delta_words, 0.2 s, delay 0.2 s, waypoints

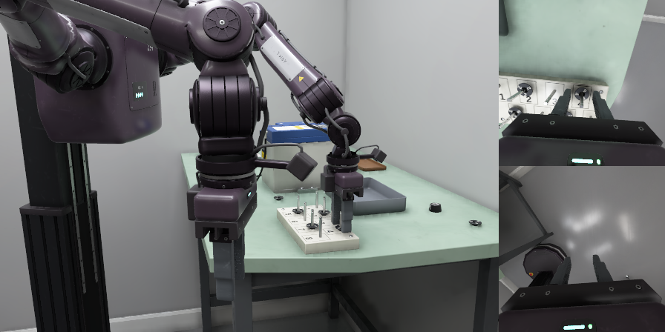R -28 259 520, 0 100 1, -20 1 -98, 42. L 193 361 979, 0 100 0, 21 0 -98, 42. Base. Camera 403, -1 23 97, 100 2 0

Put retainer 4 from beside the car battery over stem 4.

R right 0 tipaway 0 L left 1 up 45 tipaway 0 B500500500
